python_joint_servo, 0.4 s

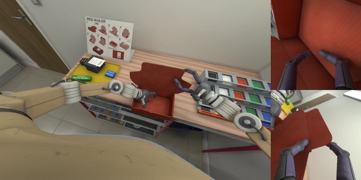R joints 23 39 -45 94 -13 18 62, 473 -96 1127, 53 85 1, 31 -20 93, 44, tips 0 -31 146, 0 30 147. L joints 39 19 -73 78 -26 -25 49, 431 11 904, 38 -56 -73, -41 61 -68, 19, tips 0 16 144, 0 -19 146. Torso joints 675. Base. Head 17 57. Camera 77 20 1531, 52 16 -84, 29 -96 0
right.servo_j([0.403, 0.675, -0.785, 1.644, -0.221, 0.317, 1.084])
right.gripper.move(0.044)
right.move_thumb(0.000, -0.031, 0.146)
right.move_index(0.000, 0.030, 0.147)
left.servo_j([0.679, 0.335, -1.267, 1.360, -0.448, -0.436, 0.858])
left.gripper.move(0.019)
left.move_thumb(0.000, 0.016, 0.144)
left.move_index(0.000, -0.019, 0.146)
torso.move(0.675)
base.move(0.000, 0.000, 0.000)
head.move(0.299, 0.999)

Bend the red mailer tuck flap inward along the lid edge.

right.servo_j([0.454, 0.693, -0.850, 1.603, -0.192, 0.370, 0.807])
right.move_index(0.000, 0.029, 0.147)
left.servo_j([0.666, 0.321, -1.282, 1.309, -0.424, -0.409, 0.831])
left.gripper.move(0.059)
left.move_thumb(0.000, 0.057, 0.149)
